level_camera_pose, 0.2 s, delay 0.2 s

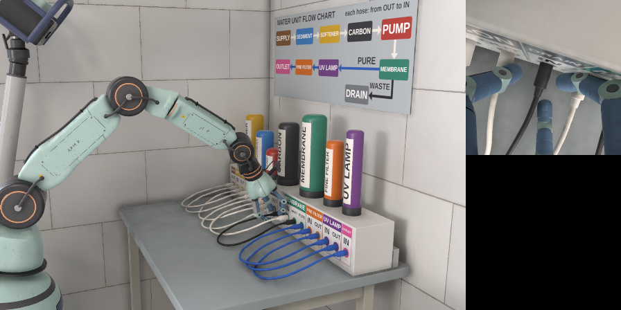R 125 466 1403, 42 87 27, 23 19 -95, 39, tips 0 -33 146, 16 15 144, -24 16 146. Base. Camera 523, 0 20 98, 100 0 0
R531617601542587527523519405039t500500500i500500500m500500500 B500500500

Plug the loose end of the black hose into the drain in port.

R518600595537589525523517404079t500487500i528510502m484508501
